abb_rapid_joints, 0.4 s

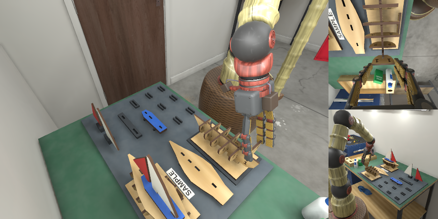R joints -36 -4 27 102 27 46 -78, 411 384 943, -2 38 -92, -99 -11 -2, 70. Torso joints 56. Base. Camera 765 501 1361, -36 -63 -69, -85 52 -4
MoveAbsJ [-35.7,-4.3,27.1,101.6,26.7,46.0,-78.2], vmax, fine, tool0;
g_MoveTo 69.8;
Set_torso [56.4];
Set_base [0.0,0.0,0.0];

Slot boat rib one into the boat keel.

MoveAbsJ [-35.7,-3.5,28.6,102.0,28.0,43.6,-79.8], vmax, fine, tool0;
g_MoveTo 60.0;
Set_base [0.0,0.1,0.0];
